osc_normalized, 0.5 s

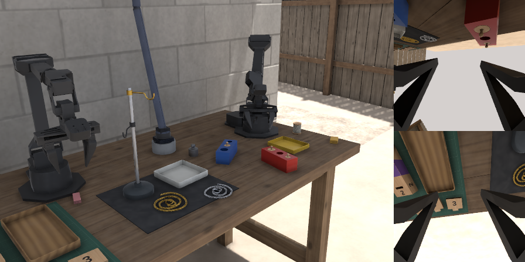R 396 -470 198, 0 -1 -100, -3 100 -1, 66. L 302 264 124, 73 -53 -43, 57 82 -4, 66. Camera 1274 -670 570, -79 52 -32, 56 83 -3

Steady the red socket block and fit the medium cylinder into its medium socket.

[0.000, 0.000, 0.000, 0.000, 0.000, 0.000, -1.00, -0.042, 0.071, -0.020, 0.013, -0.105, 0.046, -1.00]
